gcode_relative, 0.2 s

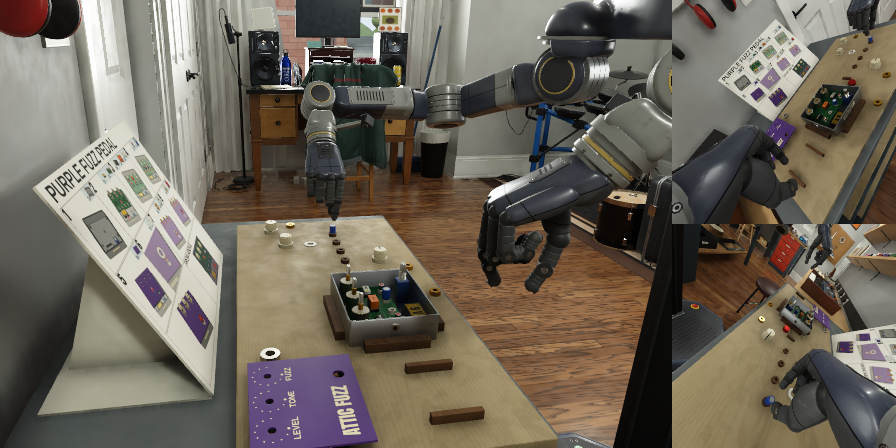R 499 -309 69, 0 3 -100, 1 100 3, 10, tips 15 29 124, 15 65 125, 6 44 74, -10 40 66, -21 39 60. L 397 224 169, 2 -1 -100, -91 42 -3, 12, tips 15 -28 125, 15 -66 126, 6 -44 74, -10 -40 66, -21 -39 60. Base. Camera 669 680 405, -17 -93 -34, -99 17 1

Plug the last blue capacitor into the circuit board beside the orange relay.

T1 G91 G1 X0.4 Y-0.2 Z-2.3 A0.0 B0.0 C0.0 S10.7
T2 G91 G1 X0.0 Y0.0 Z0.0 A0.0 B0.0 C0.0 S12.3
